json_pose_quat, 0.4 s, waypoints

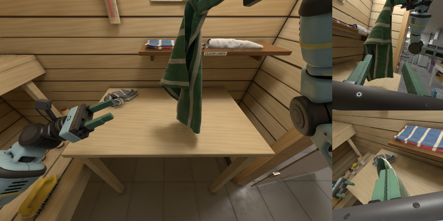R 561 -88 1273, 64 61 -46, 68 -73 -2, 2. L 474 178 1034, 30 -92 26, -95 -31 -1, 59. Base. Head 0 42. Camera 216 0 1263, 74 0 -67, 0 -100 0
{"right": {"position": [0.561, -0.088, 1.273], "rotation": [0.197, -0.796, -0.309, -0.481], "gripper": 0.002}, "left": {"position": [0.474, 0.178, 1.034], "rotation": [0.464, 0.491, -0.360, 0.643], "gripper": 0.059}, "base": [0.000, 0.000, 0.000], "head": [-0.002, 0.732]}

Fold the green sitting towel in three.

{"right": {"position": [0.575, -0.086, 1.273], "rotation": [0.121, -0.842, -0.201, -0.485], "gripper": 0.001}, "left": {"position": [0.475, 0.178, 1.034]}, "head": [-0.004, 0.732]}
